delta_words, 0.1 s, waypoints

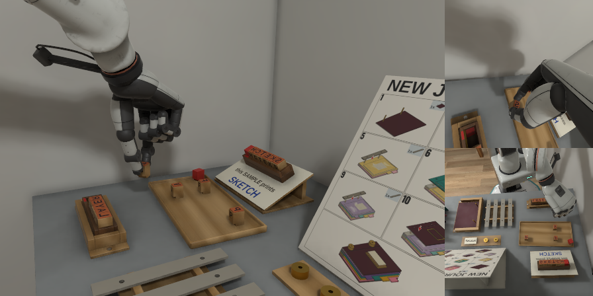R -153 209 648, 1 100 5, 29 -5 96, 6, tips 22 46 176, 23 83 178, 9 64 89, -14 61 79, -31 59 72. Base. Camera 295, 0 27 96, 100 -2 0

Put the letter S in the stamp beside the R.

R left 24 near 24 tipnear 1 cw 14 close 6t502522493i502480493m500499501r500501500l501499501
